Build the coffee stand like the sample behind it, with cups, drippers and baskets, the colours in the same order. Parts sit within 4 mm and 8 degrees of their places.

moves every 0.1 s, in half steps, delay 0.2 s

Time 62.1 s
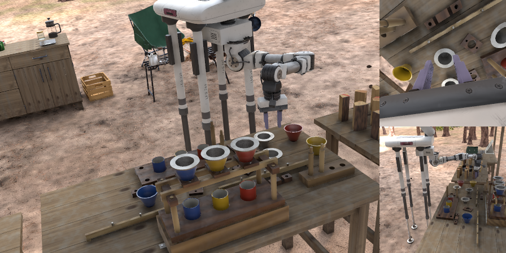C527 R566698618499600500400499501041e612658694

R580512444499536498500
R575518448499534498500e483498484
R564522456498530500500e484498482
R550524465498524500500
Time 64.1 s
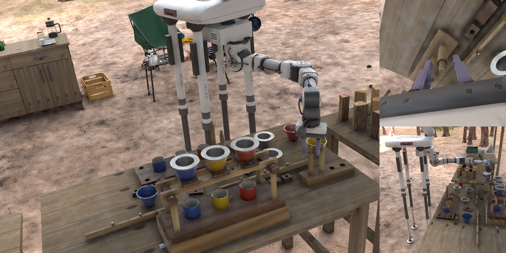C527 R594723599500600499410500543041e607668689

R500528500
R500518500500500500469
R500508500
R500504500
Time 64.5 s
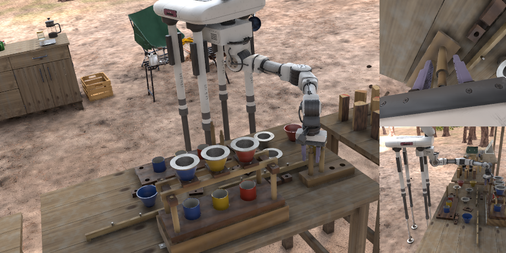C527 R594729599500600499410500543041e607672689

hold
hold
hold
R500488500
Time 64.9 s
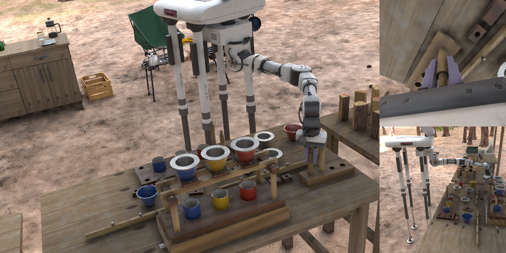C527 R594730599500600499410500543019e607672689

R500474500
R500462500
R498456501
R484456504500502500500
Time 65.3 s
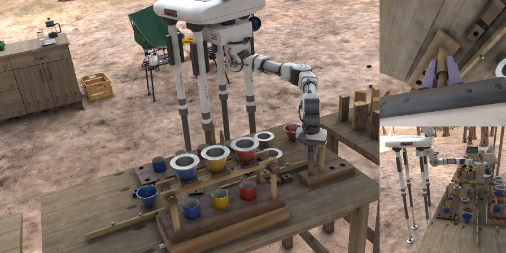C527 R594725599500600499410500543019e607670689

R469458509e503474503
R443462515500504500500
R418466523500508500500
R400472529502510500500
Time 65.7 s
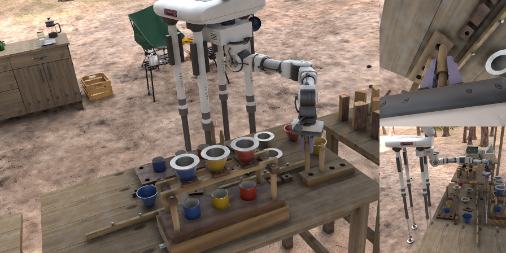C527 R588716601500600499410500544019e608666689

R394478529502508500500
R391482531500508500500e487494486
R391484531500510500500
R391484531501510502500
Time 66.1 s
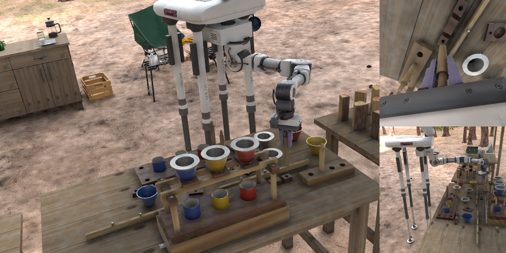C527 R566711607500600499413501550019e606664688

R391488531501508502500
R393488531500508500500
R391490531500510500500
R391490531500510500500
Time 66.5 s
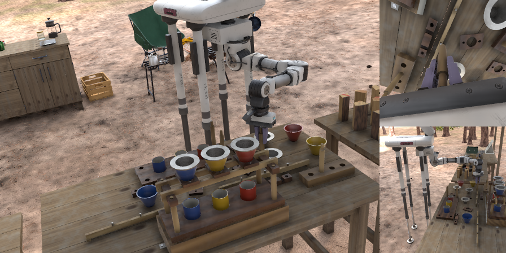C527 R543708614500600499417500556019e600664683

R391492531500508500500
R391492533500508500500
R391494533502510500500
R391494531501510502500
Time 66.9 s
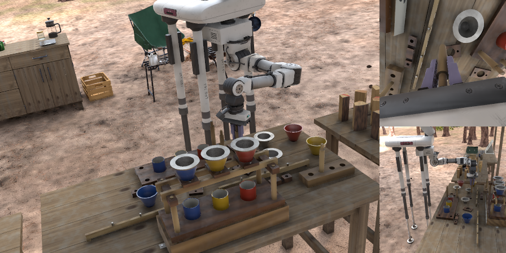C527 R519706621500600499421501561019e589664675

R391496531500508502500
R391496531500508500500
R391496533500510500500
R391498533500510502500
